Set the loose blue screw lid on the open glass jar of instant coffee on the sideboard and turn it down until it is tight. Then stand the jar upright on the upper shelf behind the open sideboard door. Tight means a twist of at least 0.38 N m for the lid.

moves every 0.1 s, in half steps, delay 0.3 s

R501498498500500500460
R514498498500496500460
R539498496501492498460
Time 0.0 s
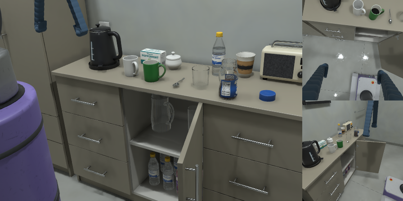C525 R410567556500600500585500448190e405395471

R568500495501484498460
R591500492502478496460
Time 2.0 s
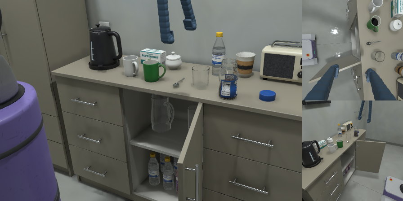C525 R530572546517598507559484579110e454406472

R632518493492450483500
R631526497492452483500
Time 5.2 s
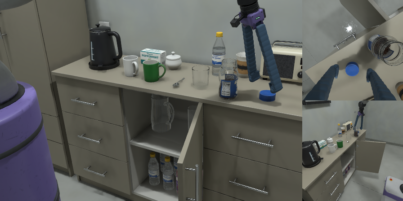C525 R610631556529595511465500594110e506471490

R513530501
R508524501
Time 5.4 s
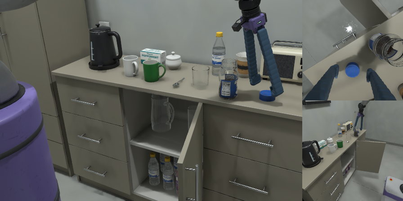C525 R611636556529595510465500594110e508475491

R505514502
R502508501
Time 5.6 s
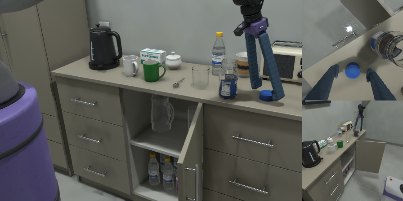C525 R613640557528595510465500594110e509480491

hold
hold
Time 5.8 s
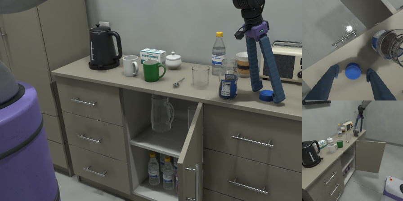C525 R614643557529595511465500594110e510483491

hold
R499496497500500500460
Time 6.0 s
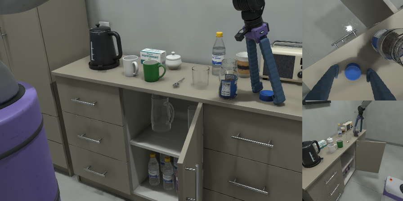C525 R614644557529595511465500594110e511484492

R499496497500500500460
R498496499500500500460
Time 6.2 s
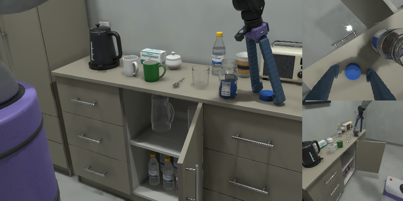C525 R614644557529595511465500594110e511484492

R498496499500500500460
R498496499500500500490
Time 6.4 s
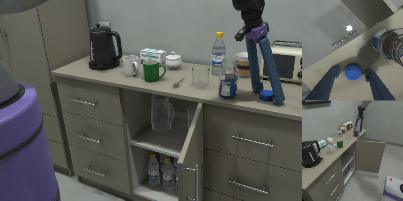C525 R614644557529595511465500594078e511484492

R499496497500500500490
R499494497500500500490
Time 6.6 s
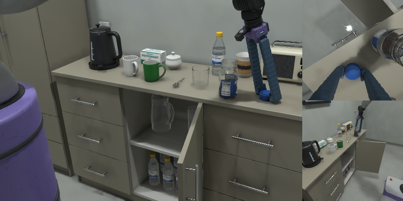C525 R614644557529595511465500594063e511484492

R498476499
R498454499
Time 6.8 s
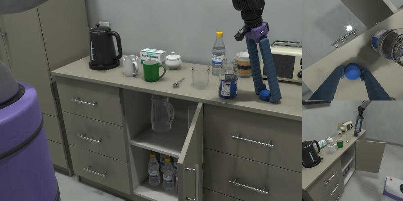C525 R614644557529595511465500594063e511484492

R496428498
R497412497
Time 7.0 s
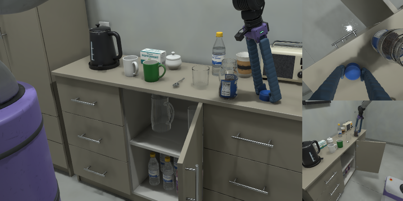C525 R614643557529595511465500594063e511484492

R495398496498500504500
R495390498495498506500
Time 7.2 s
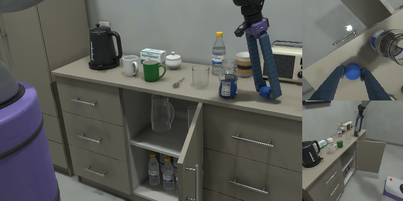C525 R614638557529595511465500594063e510480491

R493386501494494508500
R484392506495492511500
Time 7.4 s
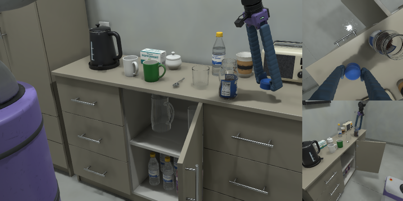C525 R613628557529595511465500594063e508474490

R465404519494492513500
R443424534494492513500
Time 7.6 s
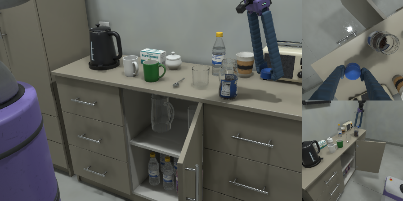C525 R613616557527596510464500593063e506468488

R428456549495492511500
R420484552495492511500
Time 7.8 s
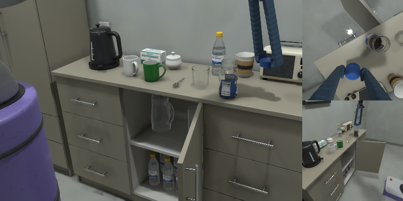C525 R611605558523597509461500592063e505465487

R429500547496494509500
R441504539499496508500
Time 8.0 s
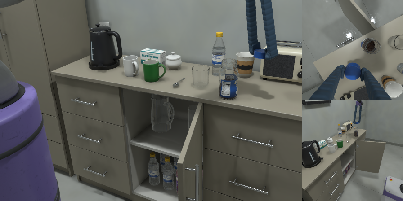C525 R602597564518598508458501591063e502463491

R457504527499496506500
R470502517
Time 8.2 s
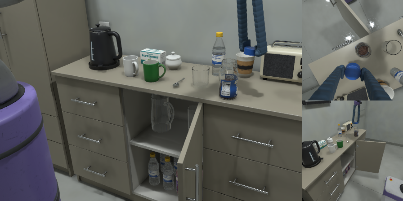C525 R596598568516599506456501590063e500464493

R483500510
hold
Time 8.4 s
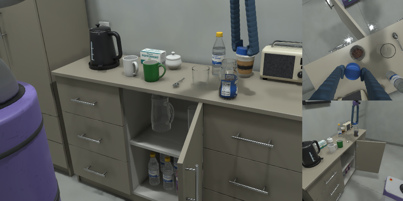C525 R589598573513599506455501589063e498466497

hold
hold
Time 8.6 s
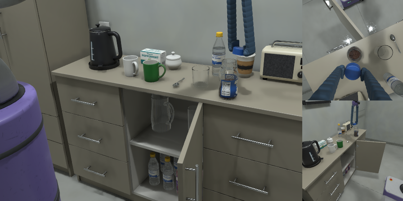C525 R588599574512599506454501589063e497466498

R491500491499500502500
R481502485498500505500
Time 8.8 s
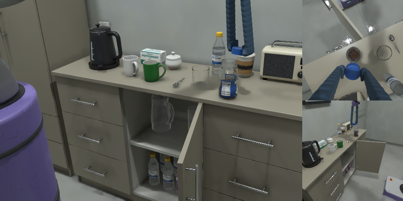C525 R587599574512599506454500589063e497466498

R471502481497500507500
R469504477495500511500
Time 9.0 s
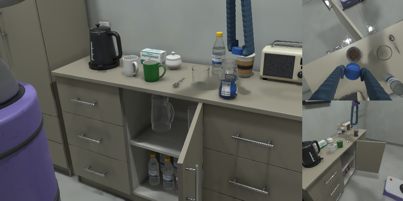C525 R587599574512599506454500589063e497466498

R468506479495500511500
R472506483495500511500
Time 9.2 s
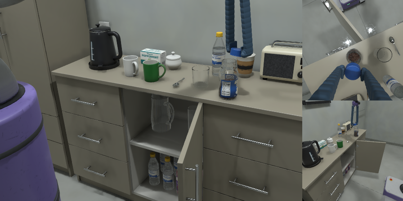C525 R585600572510599505454500589063e497465497

R480504487496500509500
R484504491
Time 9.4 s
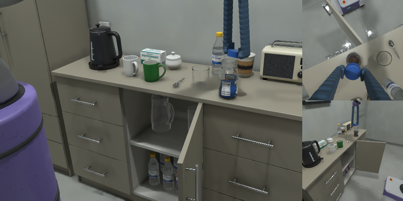C525 R581601570506600503454500589063e497465497

R488502492
R487498494502500496500
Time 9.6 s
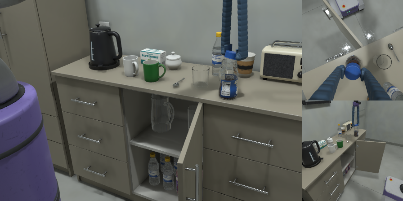C525 R579602569503600502454500589063e498466497

R489498495505500489500
R494500495507500484500
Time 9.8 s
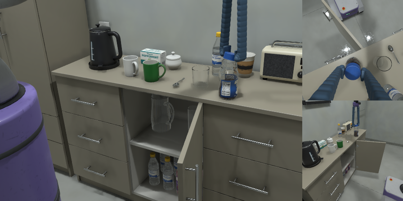C525 R577603568501600501454500589063e498466497

R494498493509500480500
R496500494511500481500
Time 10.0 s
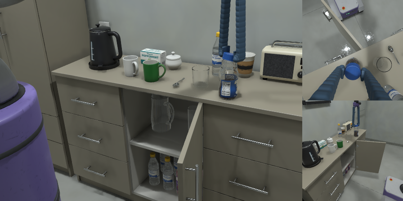C525 R576603568503600502454500589063e497465497

R495500496511500481500
R495502496507500484500
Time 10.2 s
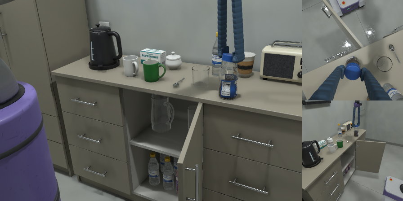C525 R576604567512599506454500589063e491452494

R497504497504500486500
R499506497505500489500
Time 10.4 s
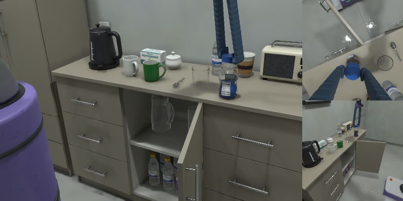C525 R576604567518598510454499589063e489448493

R499508497502500495500
R499508497
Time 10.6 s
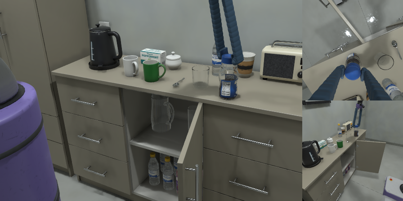C525 R575604567524596513454499589063e486443491

R501508498
R503508499
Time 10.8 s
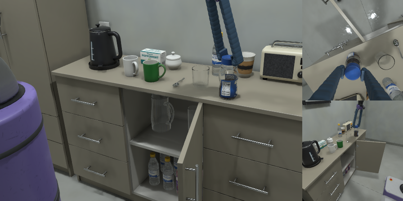C525 R575606567528595515454500589063e484441491

hold
hold
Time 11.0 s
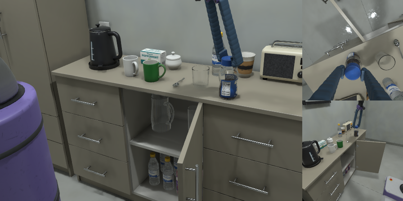C525 R575607567527595514454500589063e484442492

hold
hold
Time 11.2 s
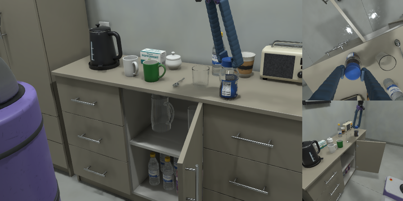C525 R575608567527595514454500589063e485442492

hold
hold
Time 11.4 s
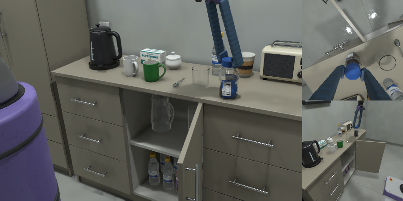C525 R575608567527595514454500589063e485442492

R500500500501500498523
hold
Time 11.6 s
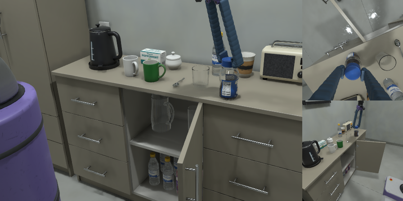C525 R575608567527595514454500589063e485442492

hold
hold
R499488497498500505500
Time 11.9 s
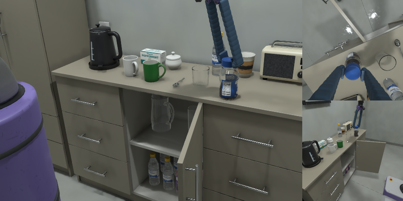C525 R575608567528595514454500589070e485442492

R497480497493502516500
R499476497489504524500
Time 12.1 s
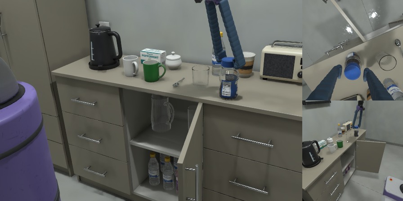C525 R576608567528595514454500589086e485442492

R498474499488504527500
R494474499488502527500
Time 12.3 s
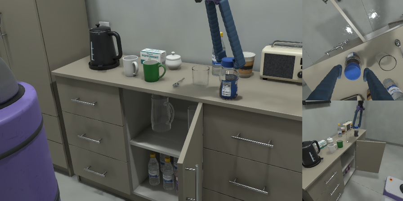C525 R575607567525596513454500589086e486444492

R495476498489502524500
R497480497492502518500
